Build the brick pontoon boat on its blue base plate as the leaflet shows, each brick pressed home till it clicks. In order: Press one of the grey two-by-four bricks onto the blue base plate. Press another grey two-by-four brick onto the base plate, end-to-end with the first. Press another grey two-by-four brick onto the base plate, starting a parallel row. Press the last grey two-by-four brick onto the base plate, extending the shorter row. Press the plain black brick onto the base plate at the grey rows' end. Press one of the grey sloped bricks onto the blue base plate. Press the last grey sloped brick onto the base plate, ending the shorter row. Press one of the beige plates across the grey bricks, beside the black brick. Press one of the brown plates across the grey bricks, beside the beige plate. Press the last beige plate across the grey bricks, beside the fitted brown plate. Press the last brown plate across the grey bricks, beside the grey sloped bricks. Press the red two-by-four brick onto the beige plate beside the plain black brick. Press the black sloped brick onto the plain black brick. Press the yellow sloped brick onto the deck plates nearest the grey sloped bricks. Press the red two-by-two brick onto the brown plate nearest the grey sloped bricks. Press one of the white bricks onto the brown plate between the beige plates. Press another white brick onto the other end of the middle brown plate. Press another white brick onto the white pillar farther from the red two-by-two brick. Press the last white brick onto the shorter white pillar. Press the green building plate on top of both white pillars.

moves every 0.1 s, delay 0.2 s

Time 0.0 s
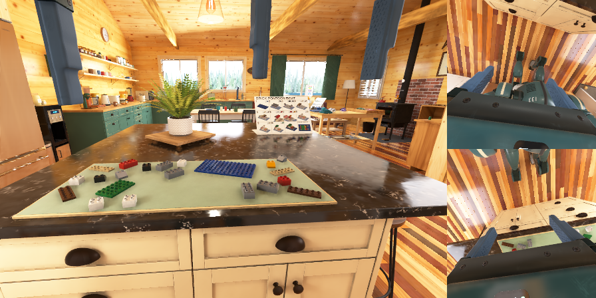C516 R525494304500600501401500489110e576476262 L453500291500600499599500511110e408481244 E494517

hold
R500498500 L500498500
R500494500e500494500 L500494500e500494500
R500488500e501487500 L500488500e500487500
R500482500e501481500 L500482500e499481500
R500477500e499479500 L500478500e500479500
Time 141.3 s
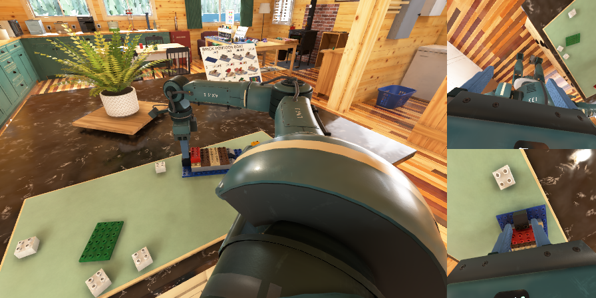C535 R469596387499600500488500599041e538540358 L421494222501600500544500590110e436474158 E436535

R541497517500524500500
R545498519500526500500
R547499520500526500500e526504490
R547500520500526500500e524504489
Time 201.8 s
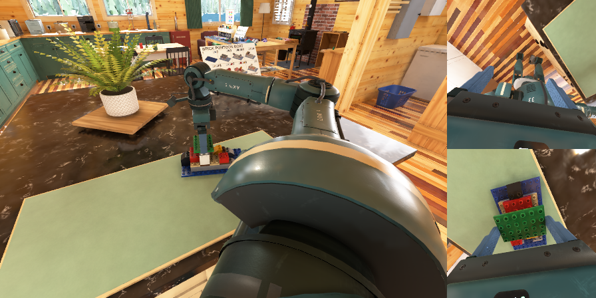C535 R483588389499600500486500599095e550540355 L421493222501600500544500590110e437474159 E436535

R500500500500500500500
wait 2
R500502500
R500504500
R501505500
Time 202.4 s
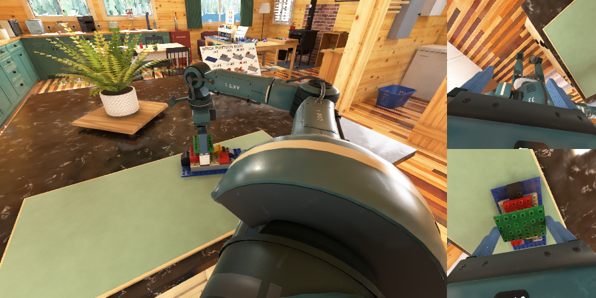C535 R483588389499600500485500599095e550540355 L421493222501600500544500590110e437474159 E436535

R501504500
R500503500
R499501500
R500501499
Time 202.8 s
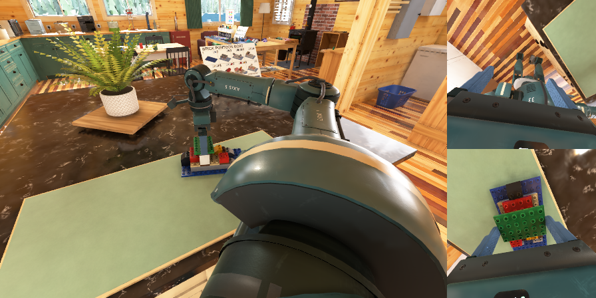C535 R483590389499600500485500599095e550540355 L421493222501600500544500590110e437474159 E436535

R501502498
R501505499
R500509500
R500512500
R500515500
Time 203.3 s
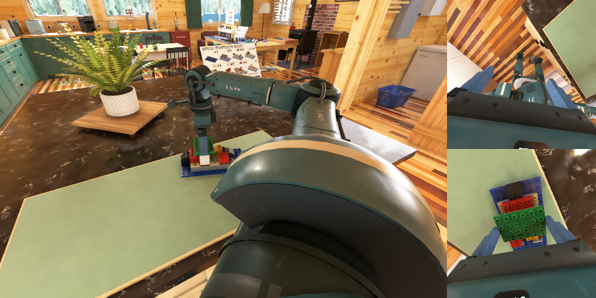C535 R483590389499600500485500599095e551540355 L421493222501600500544500590110e437474159 E436535

R500515500
hold
R500511500
hold
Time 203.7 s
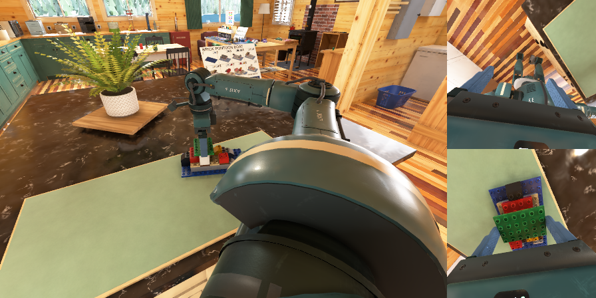C535 R483592389499600501485499599095e550540355 L421493222501600500544500590110e436474159 E436535

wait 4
R500506500
R500502500499500500510
R500501500499500500509
hold
hold
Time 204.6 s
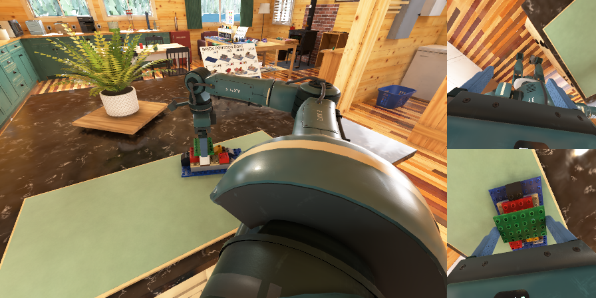C535 R483592389499600500485499599100e551540355 L421493222501600500544500590110e437474159 E436535

R500498500
R500491501
R500481500
R501469497
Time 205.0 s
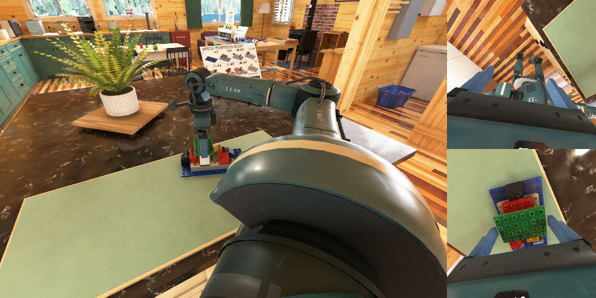C535 R483592389499600500485500599104e551540355 L421493222501600500544500590110e437474159 E436535

R503461493500500500506
R508459484
R513462476
R515472473
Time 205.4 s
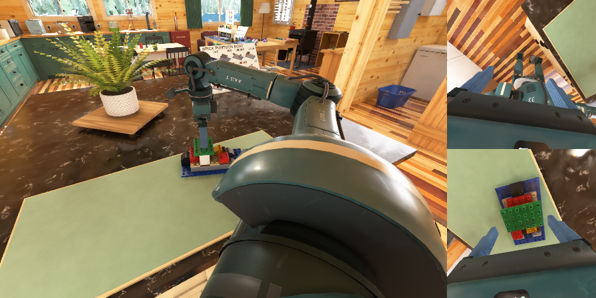C535 R484579388498600500485500599104e551539355 L421493222501600500544500590110e437474159 E436535

R514482474
R510491480
R507495488e506503497
R504498494e503503499
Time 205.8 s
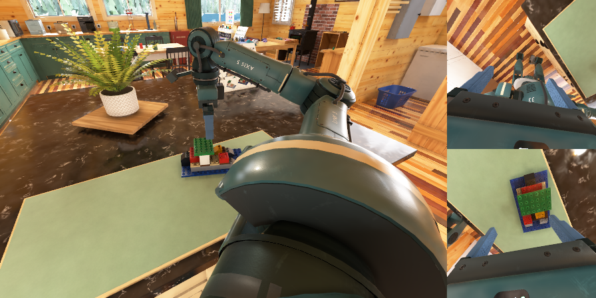C535 R489567377498600500485500599110e556538352 L421493222501600500544500590110e437474159 E436535

Re501501500
R500500499
hold
hold
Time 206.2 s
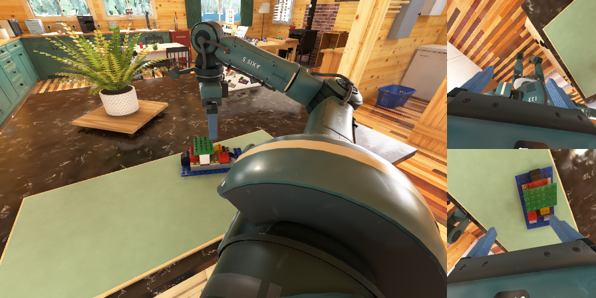C535 R491565374499600500485500599110e558538351 L421492222501600500544500590110e437474159 E436535

hold
hold
hold
hold
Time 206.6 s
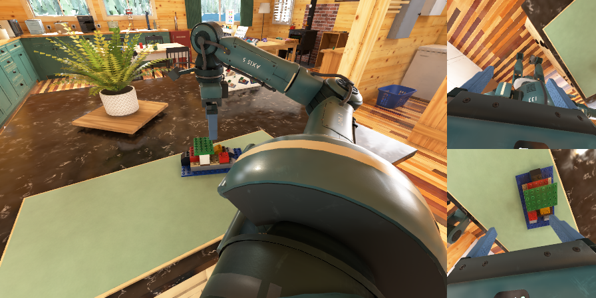C535 R491565373499600500485500599110e558538351 L421493222501600500544500590110e437474159 E436535

hold
hold
hold
hold
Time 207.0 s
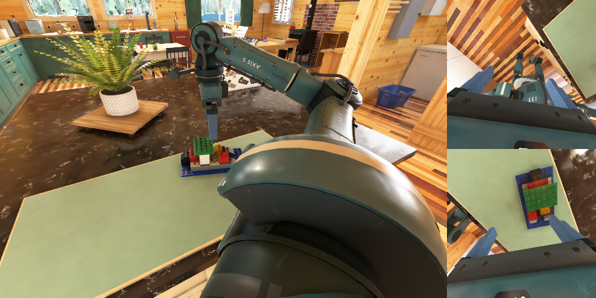C535 R491565373499600500485500599110e558538351 L421493222501600500544500590110e437474159 E436535

done
